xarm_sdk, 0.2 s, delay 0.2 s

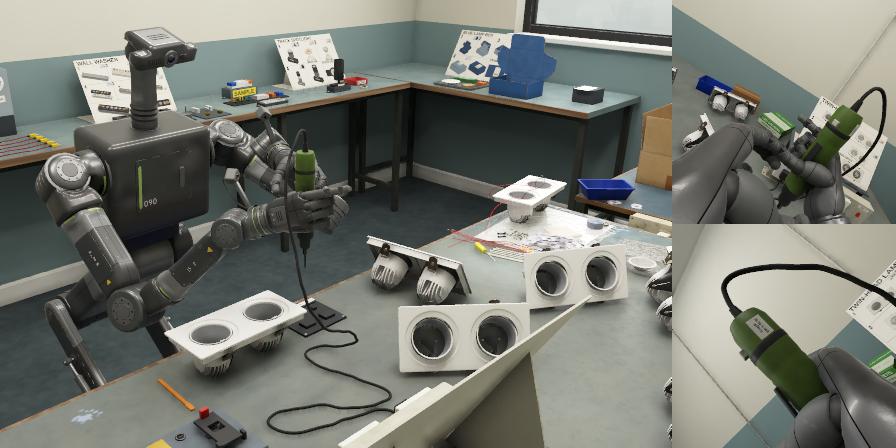R 616 56 1127, 36 92 16, 85 -40 35, 54, tips 15 -1 124, 15 93 126, 6 43 77, -10 38 74, -23 38 69. L 508 46 1110, 53 -79 -31, -85 -51 -14, 57, tips 15 -10 125, 23 -82 125, 6 -83 125, -10 -40 66, -21 -39 60. Base. Camera 1492 -877 1572, -63 68 -37, 73 69 1
right.set_servo_cartesian([616.3, 56.3, 1127.3, 65.8, -67.2, -179.1])
right.set_gripper_position(475)
right.move_thumb(15.2, -0.6, 124.2)
right.move_index(15.1, 93.2, 125.6)
right.move_middle(6.1, 43.0, 77.4)
right.move_ring(-9.7, 37.5, 74.4)
right.move_little(-23.5, 38.5, 69.0)
left.set_servo_cartesian([507.5, 45.5, 1109.6, -155.4, -70.3, -82.4])
left.set_gripper_position(507)
left.move_thumb(15.2, -10.2, 124.5)
left.move_index(23.2, -82.4, 125.5)
left.move_middle(6.2, -82.5, 125.1)
left.move_ring(-9.9, -40.2, 66.0)
left.move_little(-21.1, -38.7, 59.9)
base.move(0.0, 0.0, 0.0)

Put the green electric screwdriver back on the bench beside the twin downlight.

right.set_servo_cartesian([615.7, 56.1, 1127.9, 67.0, -67.4, -180.2])
right.set_gripper_position(334)
right.move_thumb(10.3, 10.8, 125.2)
right.move_index(14.7, 92.5, 125.3)
right.move_middle(7.1, 44.2, 61.5)
right.move_ring(-9.8, 41.3, 53.1)
right.move_little(-21.5, 38.5, 50.9)
left.set_servo_cartesian([520.5, 57.3, 1152.1, -147.0, -85.4, -82.4])
left.set_gripper_position(509)
left.move_thumb(15.1, -10.3, 124.5)
left.move_index(23.2, -82.5, 125.5)
left.move_middle(6.1, -82.3, 125.1)
left.move_ring(-10.0, -40.3, 66.0)
left.move_little(-20.7, -38.6, 60.3)
base.move(0.0, 0.1, 0.0)
